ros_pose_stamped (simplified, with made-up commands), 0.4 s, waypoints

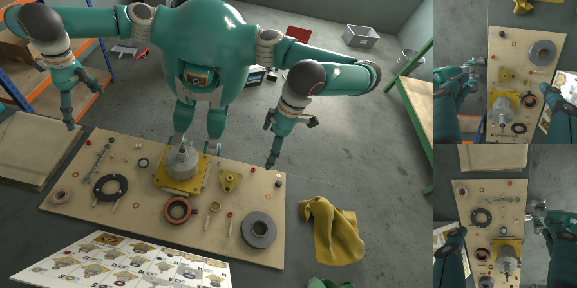R 450 -272 271, 0 0 -100, -100 0 0, 126, tips 0 -75 146, 12 74 147, -12 74 147. L 450 270 270, -1 0 -100, 100 1 -1, 119, tips 0 69 146, 12 -68 147, -12 -68 147. Base. Camera 846 123 766, -59 0 -81, -17 98 12
right_pose: {position: {x: 0.4502, y: -0.2715, z: 0.2708}, orientation: {x: -0.708, y: 0.706, z: 0.001, w: 0.002}}
right_gripper: {position: 0.1261}
right_thumb: {thumb_x: 0.0000, thumb_y: -0.0749, thumb_z: 0.1456}
right_index: {index_x: 0.0115, index_y: 0.0737, index_z: 0.1467}
right_middle: {middle_x: -0.0115, middle_y: 0.0737, middle_z: 0.1467}
left_pose: {position: {x: 0.4504, y: 0.2704, z: 0.2701}, orientation: {x: -0.705, y: -0.709, z: 0.002, w: 0.003}}
left_gripper: {position: 0.1193}
left_thumb: {thumb_x: 0.0000, thumb_y: 0.0686, thumb_z: 0.1456}
left_index: {index_x: 0.0115, index_y: -0.0678, index_z: 0.1467}
left_middle: {middle_x: -0.0115, middle_y: -0.0678, middle_z: 0.1467}
base: {forward: 0.0000, left: 0.0000, turn_left: 0.000}

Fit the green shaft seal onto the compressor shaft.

right_pose: {position: {x: 0.4493, y: -0.2724, z: 0.2711}, orientation: {x: -0.708, y: 0.706, z: 0.001, w: 0.002}}
right_index: {index_x: 0.0115, index_y: 0.0736, index_z: 0.1468}
right_middle: {middle_x: -0.0115, middle_y: 0.0736, middle_z: 0.1468}
left_pose: {position: {x: 0.4495, y: 0.2695, z: 0.2709}, orientation: {x: -0.705, y: -0.709, z: 0.002, w: 0.002}}
left_gripper: {position: 0.1200}
left_thumb: {thumb_x: 0.0000, thumb_y: 0.0688, thumb_z: 0.1456}
left_index: {index_x: 0.0115, index_y: -0.0684, index_z: 0.1466}
left_middle: {middle_x: -0.0115, middle_y: -0.0684, middle_z: 0.1466}
base: {forward: 0.0626, left: 0.0302, turn_left: -0.058}
